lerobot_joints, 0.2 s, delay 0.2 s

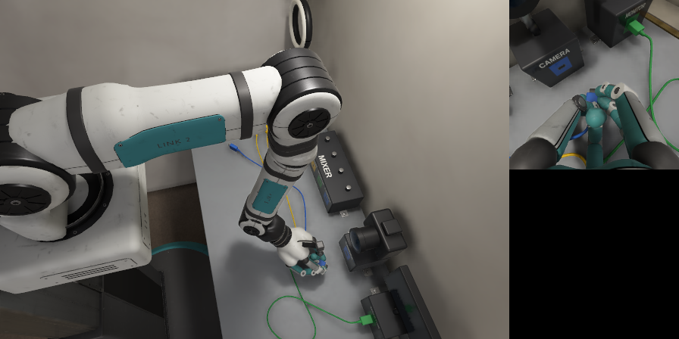R joints -3 84 109 32 -60 157, 515 -90 32, 62 -43 -66, -77 -13 -63, 18, tips 0 17 121, 15 -5 147, 8 8 146, 13 -17 90, -16 -10 148. Torso joints 956. Base. Camera 291 -268 936, 11 49 -87, 97 -23 0
{"j1.pos": -3.2, "j2.pos": 84.0, "j3.pos": 109.4, "j4.pos": 32.5, "j5.pos": -59.7, "j6.pos": 156.8, "grip.pos": 11, "thumb_x.pos": 0.0, "thumb_y.pos": 17.3, "thumb_z.pos": 121.0, "index_x.pos": 15.4, "index_y.pos": -5.3, "index_z.pos": 146.8, "middle_x.pos": 8.4, "middle_y.pos": 8.3, "middle_z.pos": 145.5, "ring_x.pos": 13.3, "ring_y.pos": -16.7, "ring_z.pos": 89.9, "little_x.pos": -16.2, "little_y.pos": -9.5, "little_z.pos": 148.4, "t1.pos": 955.6, "forward.pos": 0.0, "left.pos": 0.0, "turn_left.pos": 0.0}

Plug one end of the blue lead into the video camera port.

{"j1.pos": -8.7, "j2.pos": 85.6, "j3.pos": 103.8, "j4.pos": 51.9, "j5.pos": -53.4, "j6.pos": 154.2, "grip.pos": 10, "thumb_x.pos": 0.0, "thumb_y.pos": 21.3, "thumb_z.pos": 116.0, "index_x.pos": 15.1, "index_y.pos": -5.2, "index_z.pos": 146.7, "middle_x.pos": -4.1, "middle_y.pos": -3.4, "middle_z.pos": 135.1, "ring_x.pos": 12.8, "ring_y.pos": -16.8, "ring_z.pos": 93.1, "little_x.pos": 1.8, "little_y.pos": 0.3, "little_z.pos": 138.0, "t1.pos": 955.7, "forward.pos": 0.1, "left.pos": 0.0, "turn_left.pos": 0.0}
